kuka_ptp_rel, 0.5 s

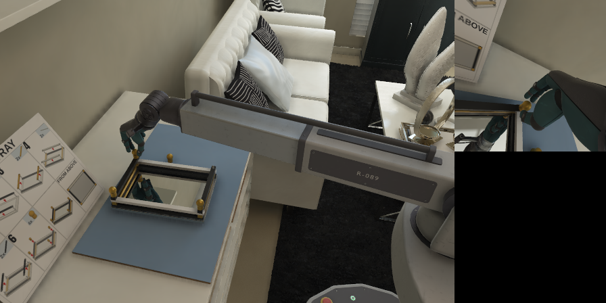R joints 8 87 296 -8 -53 16, 907 -110 91, -1 0 -100, 93 -36 -1, 26, tips 15 26 122, 24 66 123, 6 67 123, -8 31 78, -18 32 69. Torso joints 614. Base. Camera 365 696 839, 22 -75 -63, -96 -29 2

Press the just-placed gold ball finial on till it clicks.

PTP_REL {A1 -0.05, A2 -0.33, A3 -0.3, A4 -0.07, A5 0.34, A6 0.12}
GRIP(19.8)
SET_thumb({thumb_x 0.1, thumb_y 6.1, thumb_z -0.2})
SET_index({index_x -0.2, index_y -3.4, index_z 0.2})
SET_middle({middle_x 0.0, middle_y -3.3, middle_z 0.1})
